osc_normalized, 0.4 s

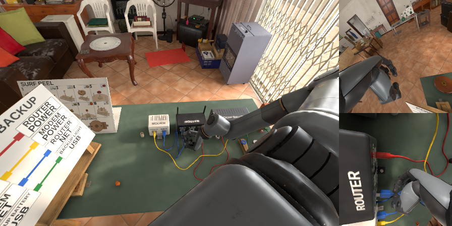R 390 -318 38, 76 50 -41, -50 5 -87, 0, tips 17 36 108, 24 50 109, 6 45 64, -14 43 56. L 459 403 590, 9 -5 -99, -18 -98 3, 7, tips 17 -30 107, 25 -62 109, 6 -44 75, -13 -40 67. Base. Head -35 50. Camera 113 -44 705, 53 -37 -77, -57 -82 0

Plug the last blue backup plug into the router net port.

[0.008, -0.005, 0.000, 0.000, 0.000, 0.000, 1.00, 0.013, 0.044, -0.030, 0.000, -0.037, -0.032, 0.000, 0.000, 0.000, 0.000, 0.000, 0.000, 0.000, 0.000, 0.000, 0.000, 0.000, 0.000, 0.85, 0.000, 0.000, 0.000, 0.000, 0.000, 0.000, 0.000, 0.000, 0.000, 0.000, 0.000, 0.000, 0.000, 0.000, 0.000, 0.000, 0.000]
